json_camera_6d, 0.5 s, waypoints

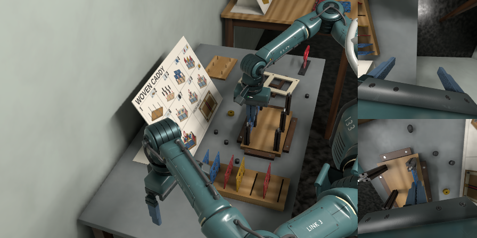R 245 -5 1337, 9 76 65, -93 -17 33, 2. L -17 195 930, 8 77 63, -55 56 -62, 110. Base. Camera 954, -8 -77 -63
{"right": {"position": [0.245, -0.005, 1.337], "rotation": [-0.365, 0.631, -0.685, -0.926, -0.173, 0.334], "gripper": 0.002}, "left": {"position": [-0.017, 0.195, 0.930], "rotation": [0.834, 0.300, -0.463, -0.547, 0.564, -0.618], "gripper": 0.110}, "base": [0.000, 0.000, 0.000]}

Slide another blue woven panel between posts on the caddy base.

{"right": {"position": [0.246, 0.001, 1.342], "rotation": [-0.363, 0.623, -0.693, -0.929, -0.180, 0.324], "gripper": 0.019}, "left": {"position": [-0.016, 0.194, 0.930], "rotation": [0.834, 0.300, -0.463, -0.547, 0.564, -0.618], "gripper": 0.110}, "base": [0.000, 0.000, 0.000]}
